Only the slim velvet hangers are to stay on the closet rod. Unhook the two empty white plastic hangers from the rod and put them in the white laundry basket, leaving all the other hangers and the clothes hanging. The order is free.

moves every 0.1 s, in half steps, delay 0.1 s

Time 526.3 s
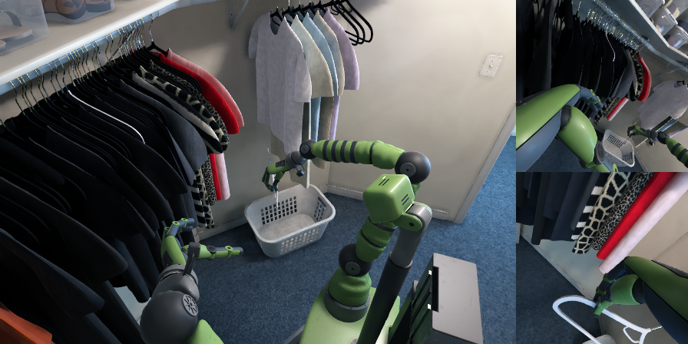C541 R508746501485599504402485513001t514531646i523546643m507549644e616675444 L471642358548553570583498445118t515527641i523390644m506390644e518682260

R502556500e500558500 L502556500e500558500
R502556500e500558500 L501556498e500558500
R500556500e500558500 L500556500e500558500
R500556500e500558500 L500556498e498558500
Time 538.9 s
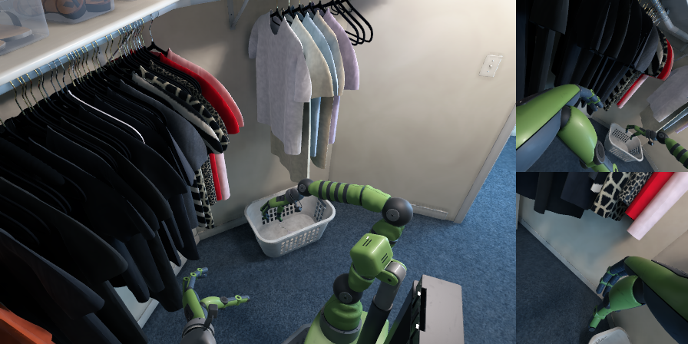C541 R508793501485599506402485513045t515511647i523571644m506571644e616724443 L471690358548553570583498445118t515527641i523390644m506390644e517729261

R501496498498500500500
hold
hold
hold
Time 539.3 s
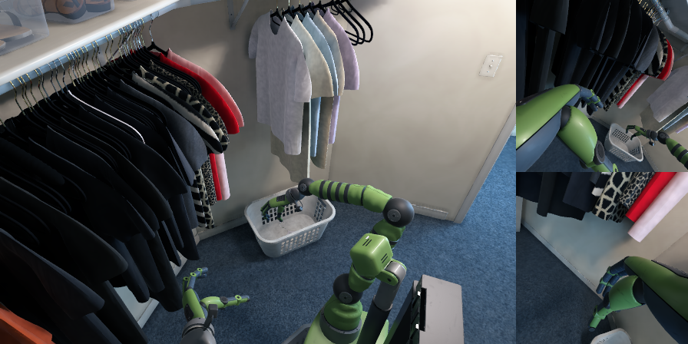C541 R508793501485599505402485513045t515511647i523571644m506571644e616724443 L471690358548553570583498445118t515527641i523390644m506390644e517729261

R500496500 L502496500
R500490500e503494505 L502490500e500492500
R500482500e503484505 L502482500e500482498
R500472500e503474505 L500472500e500472498
R500464500e500462502 L500464500e500464498
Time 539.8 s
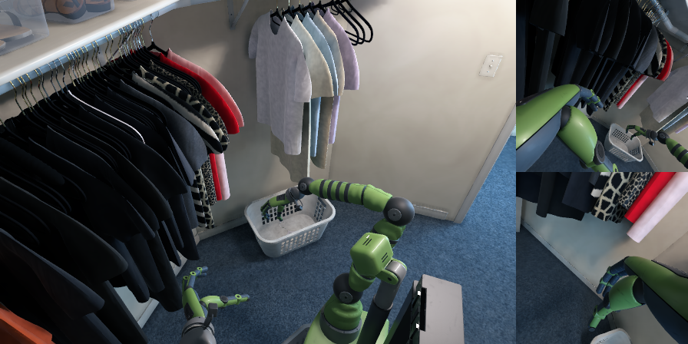C541 R508791501485599505402485513045t515511647i523571644m506571644e617723444 L471688358548553570583498445118t515527641i523390644m506390644e517728261

R500456500e500454500 L500454500e500454500
R502446500e500448500 L502446500e500448500
R502438500e500444498 L502438500e501442504
R502430500e501442498 L502430500e500438508
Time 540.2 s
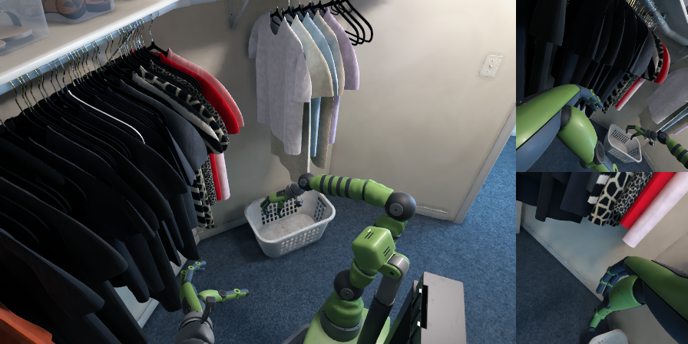C541 R508783501485599505402485513045t515511647i523571644m506571644e617715444 L471680358547553570583498445118t515527641i523390644m506390644e517720262

R500430500e500442498 L500432500e500438508
R500436500e500442500 L500436500e499440504
R500438500e500442500 L500438500e499442502
R500440500e500442500 L501440498e500442500
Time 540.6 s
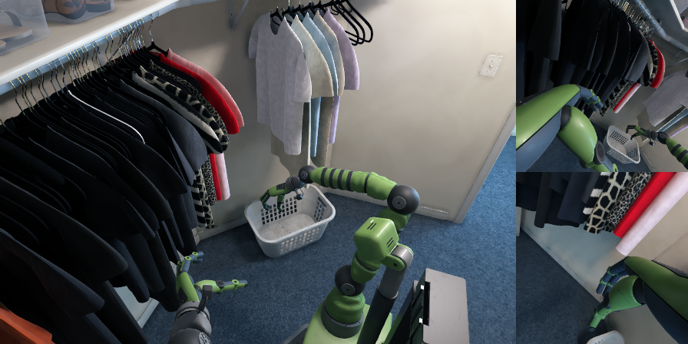C541 R508773501485599505402485513045t515511647i523571644m506571644e617706443 L471670358547553570583498445118t515527641i523390644m506390644e517710263

R500440500e500442500 L501440498e500442500
R502444500e500442500 L502444500e501442498
R502442500e500442500 L502442500e500442498
R502440500e500442500 L500440500e500442500
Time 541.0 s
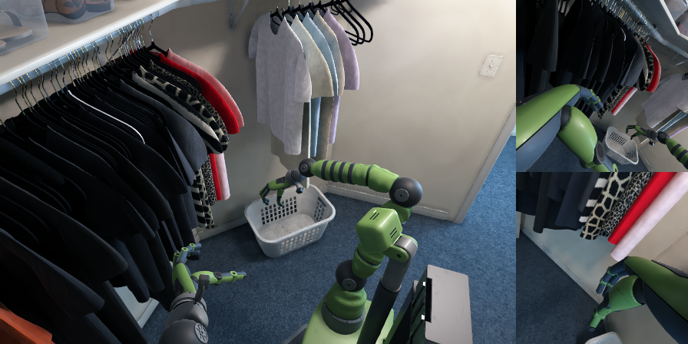C541 R508765501485599505402485513045t515511647i523571644m506571644e617699443 L471662358548553570583498445118t515527641i523390644m506390644e517704263

R500440500e500442500 L500440500e500442500
R500442500e500442500 L500442500e500442500
R500444500e500442500 L502444500e500444498
R500444500e500442500 L502444500e500444498
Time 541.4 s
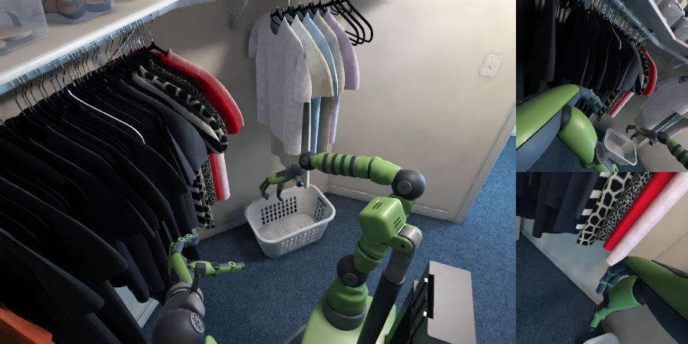C541 R508755501485599505402485513045t515511647i523571644m506571644e617688443 L471652358548553570583498445118t515527641i523390644m506390644e517692263

R502440500e500442500 L502440500e500442500
R502440500e500442500 L500440500e500440500
R502440500e500440500 L500440500e500440500
R500440500e500440500 L500438498e500440500
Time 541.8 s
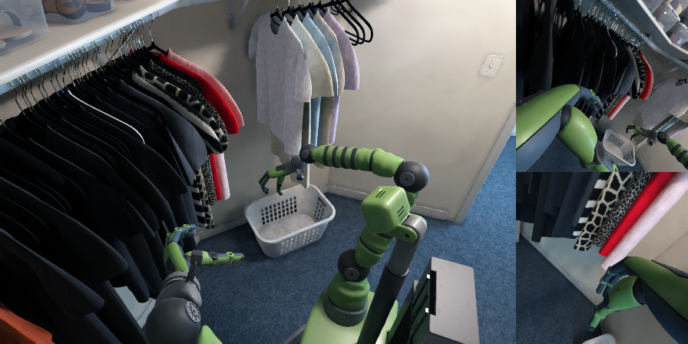C541 R508747501485599505402485513045t515511647i523571644m506571644e617681443 L471644358548553570583498445118t515527641i523390644m506390644e517686263

R500440498e500440500 L501440498e500440500
R500440500e500440500 L502440500e500442500
R500442500e500442500 L502442500e501442498
R502440500e500442500 L502440500e500442500
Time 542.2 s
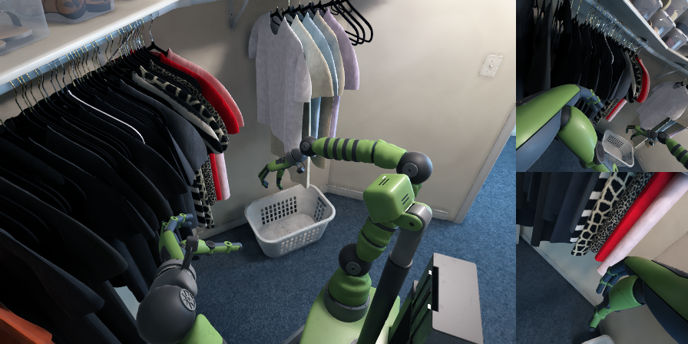C541 R508737501485599505402485513045t515511647i523571644m506571644e617670443 L471634358548553570583498445118t515527641i523390644m506390644e517674263

R502440500e500442500 L502440500e500442500
R501442498e500442500 L502442500e500442500
R500440500e500442500 L500440500e500442500
R500442500e500442500 L500442500e500442500
